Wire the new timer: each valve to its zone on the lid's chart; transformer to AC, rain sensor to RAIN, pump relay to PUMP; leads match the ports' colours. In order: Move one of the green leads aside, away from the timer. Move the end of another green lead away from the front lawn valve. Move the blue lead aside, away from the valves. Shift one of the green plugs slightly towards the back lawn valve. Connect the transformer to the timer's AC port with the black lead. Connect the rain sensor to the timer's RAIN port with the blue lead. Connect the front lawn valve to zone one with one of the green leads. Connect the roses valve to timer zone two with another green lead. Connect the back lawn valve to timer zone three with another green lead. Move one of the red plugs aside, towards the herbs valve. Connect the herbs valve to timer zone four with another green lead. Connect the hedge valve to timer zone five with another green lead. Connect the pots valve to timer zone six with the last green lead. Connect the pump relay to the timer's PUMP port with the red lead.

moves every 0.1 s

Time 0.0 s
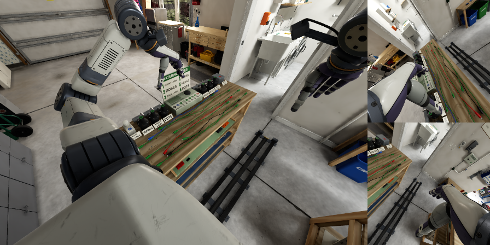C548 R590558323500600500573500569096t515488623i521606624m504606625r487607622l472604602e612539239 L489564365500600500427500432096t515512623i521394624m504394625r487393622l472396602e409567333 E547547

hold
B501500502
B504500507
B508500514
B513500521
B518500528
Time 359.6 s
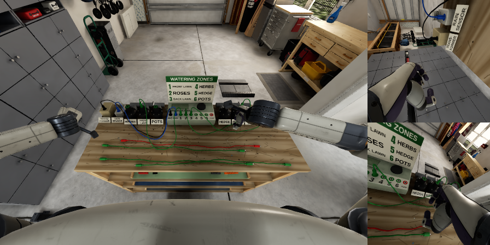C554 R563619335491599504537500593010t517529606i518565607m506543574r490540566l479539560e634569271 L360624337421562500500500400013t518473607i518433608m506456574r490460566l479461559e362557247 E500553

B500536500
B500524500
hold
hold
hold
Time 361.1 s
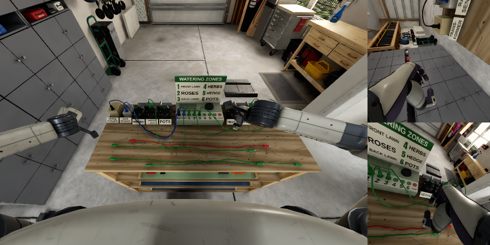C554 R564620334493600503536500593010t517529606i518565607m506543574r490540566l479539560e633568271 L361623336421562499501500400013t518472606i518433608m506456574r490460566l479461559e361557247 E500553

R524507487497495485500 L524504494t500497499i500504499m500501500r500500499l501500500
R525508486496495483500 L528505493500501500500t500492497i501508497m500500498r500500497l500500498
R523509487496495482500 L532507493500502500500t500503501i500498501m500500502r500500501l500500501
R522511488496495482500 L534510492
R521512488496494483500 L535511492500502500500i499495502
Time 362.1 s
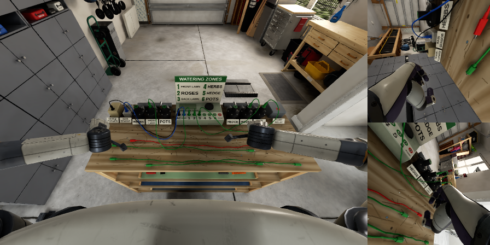C554 R587631322548588496517496599010t517529606i518565607m506543574r490540566l479539560e634570267 L391633329421561504495500400010t518471606i518435607m507456575r490460566l479461560e366565264 E500553

R513524492497494482500e494509509 L526523494500502500500
R511525493497494483500e492511510 L522524495
R509526495496495483500 L516524496500501500500
R506527496496495484500 L510522497
R504526498498496488500 L505519499
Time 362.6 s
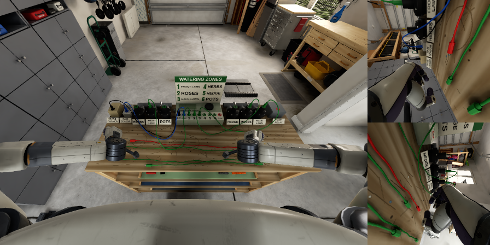C554 R594643318573568496506499600010t517529606i518565607m506543574r490540566l479539560e630578272 L402645327421561506492500400010t518471606i518435607m507456575r490460566l479461560e372573272 E500553

R502523499499498493500 L503516499
R501514499 L501509500
hold
hold
hold
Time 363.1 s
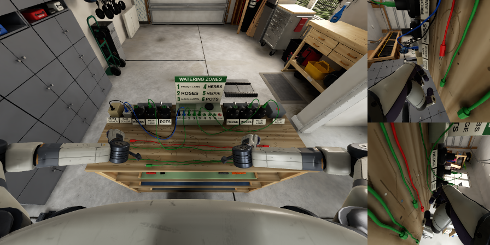C554 R595650318579561497503500600010t517529606i518565607m506543574r490540566l479539560e627582273 L404650326421561506492500400010t518471606i518435607m507456575r490460566l479461560e373576274 E500553

R500507500 L499507499500501500500
R499515500 L499515499
R499519500 L499519499
R499517501 L500518500500501499500
R500514500 L501515500e504504505
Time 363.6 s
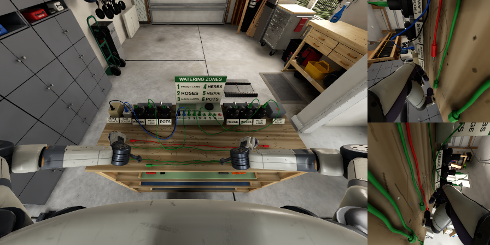C554 R595657318579562497504500600010t517529606i518565607m506543574r490540566l479539560e626585274 L403656326422562507491500400010t518471606i518435607m507456575r490460566l479461560e375578274 E500553

R500512499e497503503 L501513499
R500510499 L500509500
R500508501t500505500i500495500 L500508499t500495500i501505500
R500506500 L500507500
R500505500i501495500 L500505500
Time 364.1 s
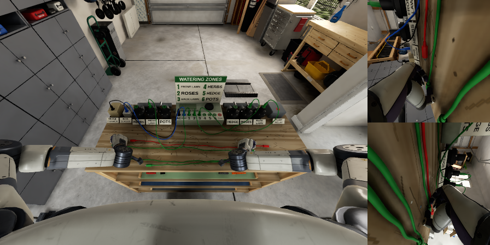C554 R595661318579562497503500600007t517531606i518563608m506543574r490540566l479539560e624587275 L403661326422562507491500400007t517469606i518437608m507456575r490460566l479461560e376580276 E500553

Ri501495500 L500504500499500500500i500505500
R500505499499499500500
Rt501502500i501495500 Lt501498500
Ri501495500 Lt501497498i501505498m500500499
Rt500498501i500497500 L499505498t502485492i503515491m500500497r500500498l500500498
